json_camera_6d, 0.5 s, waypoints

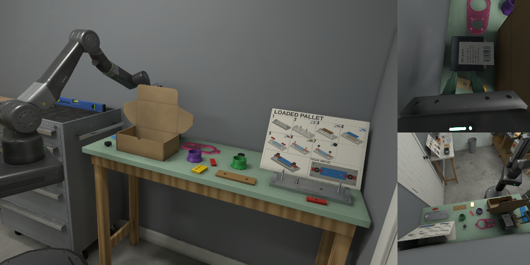R -242 -100 1535, 37 91 18, -23 28 -93, 31. Base. Camera 1382, 7 -95 -30
{"arm": {"position": [-0.242, -0.100, 1.535], "rotation": [0.900, -0.303, -0.313, -0.231, 0.276, -0.933], "gripper": 0.031}, "base": [0.000, 0.000, 0.000]}

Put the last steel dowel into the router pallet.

{"arm": {"position": [-0.282, -0.060, 1.560], "rotation": [0.889, -0.388, -0.243, -0.133, 0.290, -0.948], "gripper": 0.031}, "base": [0.000, 0.000, 0.000]}
